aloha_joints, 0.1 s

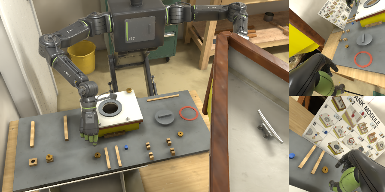R joints 103 50 -113 85 69 -53 50, 611 -326 114, -2 -7 -100, 99 -11 -1, 23, tips 15 20 124, 15 73 125, 6 44 74, -10 40 66, -21 39 59. L joints 111 68 -106 99 110 -56 -21, 497 295 191, 1 0 -100, -68 73 -1, 22, tips 15 -21 124, 15 -73 125, 7 -43 74, -10 -40 66, -21 -39 60. Torso joints 376. Base. Camera 1373 -309 1095, -69 18 -70, 25 97 1
[1.930, 1.195, -1.859, 1.721, 1.925, -0.978, -0.374, 0.23, 0.015, -0.021, 0.124, 0.015, -0.073, 0.125, 0.007, -0.043, 0.074, -0.010, -0.040, 0.066, -0.021, -0.039, 0.060, 1.791, 0.876, -1.979, 1.480, 1.201, -0.929, 0.875, 0.24, 0.015, 0.020, 0.124, 0.015, 0.073, 0.125, 0.006, 0.044, 0.074, -0.010, 0.040, 0.066, -0.021, 0.039, 0.059, 0.376, 0.000, 0.000, 0.000]

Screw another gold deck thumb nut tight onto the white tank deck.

[1.931, 1.196, -1.859, 1.722, 1.925, -0.979, -0.374, 0.23, 0.015, -0.020, 0.124, 0.015, -0.073, 0.125, 0.007, -0.043, 0.074, -0.010, -0.041, 0.065, -0.021, -0.039, 0.060, 1.698, 0.889, -1.947, 1.372, 1.302, -0.760, 0.679, 0.24, 0.014, 0.020, 0.124, 0.015, 0.073, 0.125, 0.006, 0.044, 0.074, -0.010, 0.040, 0.065, -0.021, 0.039, 0.059, 0.376, 0.000, 0.000, 0.000]
